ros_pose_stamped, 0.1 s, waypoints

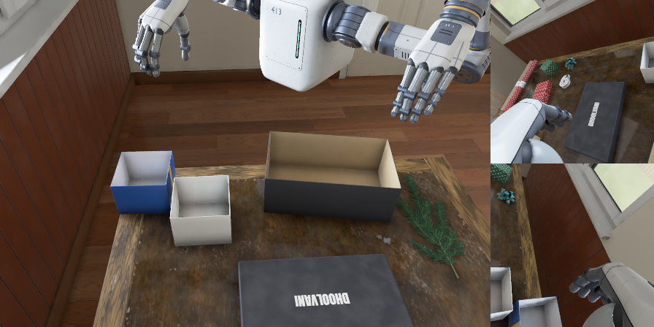R 493 -10 359, 4 -1 -100, 100 9 4, 78, tips 15 0 124, 21 92 126, 4 94 125, -12 95 122, -28 95 107. L 300 439 362, 0 0 -100, -100 0 0, 96, tips 15 12 123, 21 -106 124, 4 -106 125, -13 -107 122, -28 -104 102. Camera 960 618 732, -57 -51 -65, -66 75 0
right_pose: {position: {x: 0.4934, y: -0.0101, z: 0.3594}, orientation: {x: 0.675, y: 0.738, z: 0.008, w: 0.018}}
right_gripper: {position: 0.0784}
right_thumb: {thumb_x: 0.0151, thumb_y: -0.0001, thumb_z: 0.1243}
right_index: {index_x: 0.0210, index_y: 0.0922, index_z: 0.1255}
right_middle: {middle_x: 0.0040, middle_y: 0.0944, middle_z: 0.1253}
right_ring: {ring_x: -0.0125, ring_y: 0.0948, ring_z: 0.1217}
right_little: {little_x: -0.0277, little_y: 0.0945, little_z: 0.1072}
left_pose: {position: {x: 0.2998, y: 0.4388, z: 0.3623}, orientation: {x: 0.707, y: -0.707, z: 0.000, w: 0.000}}
left_gripper: {position: 0.0960}
left_thumb: {thumb_x: 0.0150, thumb_y: 0.0120, thumb_z: 0.1231}
left_index: {index_x: 0.0211, index_y: -0.1057, index_z: 0.1242}
left_middle: {middle_x: 0.0040, middle_y: -0.1062, middle_z: 0.1253}
left_ring: {ring_x: -0.0126, ring_y: -0.1069, ring_z: 0.1215}
left_little: {little_x: -0.0282, little_y: -0.1044, little_z: 0.1022}

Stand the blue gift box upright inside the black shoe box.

right_pose: {position: {x: 0.5012, y: -0.0312, z: 0.3115}, orientation: {x: 0.607, y: 0.793, z: 0.024, w: 0.053}}
right_gripper: {position: 0.0562}
right_thumb: {thumb_x: 0.0151, thumb_y: 0.0129, thumb_z: 0.1243}
right_index: {index_x: 0.0210, index_y: 0.0812, index_z: 0.1255}
right_middle: {middle_x: 0.0040, middle_y: 0.0824, middle_z: 0.1253}
right_ring: {ring_x: -0.0125, ring_y: 0.0828, ring_z: 0.1217}
right_little: {little_x: -0.0277, little_y: 0.0815, little_z: 0.1092}
left_pose: {position: {x: 0.2998, y: 0.4387, z: 0.3623}, orientation: {x: 0.707, y: -0.707, z: 0.000, w: 0.000}}
